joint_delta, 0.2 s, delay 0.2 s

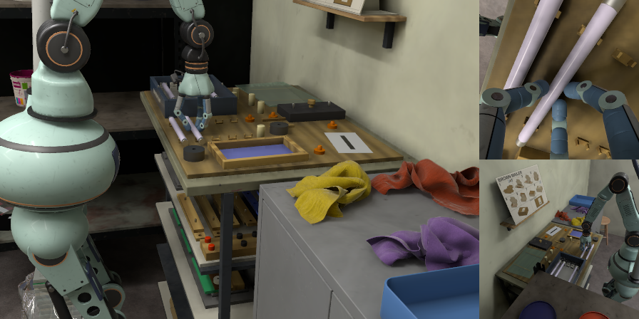R joints -3 17 138 -1 20 4, 320 15 34, 0 0 -100, 100 -2 0, 18, tips 0 -22 147, 13 7 147, -12 7 147. Torso joints 315. Base. Camera -3 -1356 495, 29 88 -37, 95 -30 3

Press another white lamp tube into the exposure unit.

R500500500500500500482t500501500i492495499m508495499 B500500500
